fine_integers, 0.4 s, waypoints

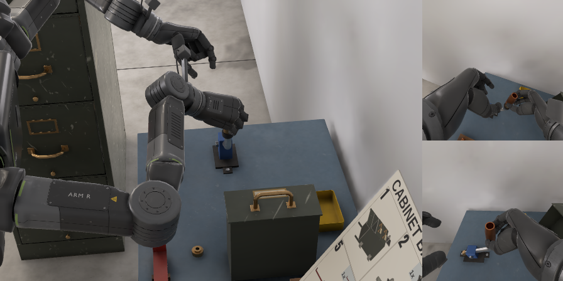R 560 104 200, 20 57 -80, 95 -32 1, 20, tips 15 29 124, 20 64 125, 4 64 125, -12 59 122, -28 61 110. L 515 178 289, 36 -59 -72, -85 -53 0, 25, tips 15 -19 124, 15 -74 125, 7 -43 74, -10 -40 66, -22 -39 59. Base. Camera 355 -1179 1185, 10 77 -63, 99 -15 -3
56035,10407,19960,-21740,-15693,-7331,1992,1508,2895,12437,2049,6407,12549,423,6367,12503,-1236,5861,12179,-2769,6096,10951,51519,17814,28906,22838,-12692,9231,2454,1512,-1899,12397,1497,-7407,12508,665,-4299,7399,-973,-4025,6561,-2173,-3935,5926,0,0,0

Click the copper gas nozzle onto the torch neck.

56016,10397,19360,-21742,-15702,-7331,488,1658,4486,11953,1994,5370,12240,500,5886,12317,-1238,5855,12181,-2765,6092,10952,51490,17821,28938,22835,-12692,9235,2391,1523,-1907,12399,1471,-7461,12468,665,-4303,7413,-974,-4026,6570,-2135,-3943,5872,-1,-9,-1
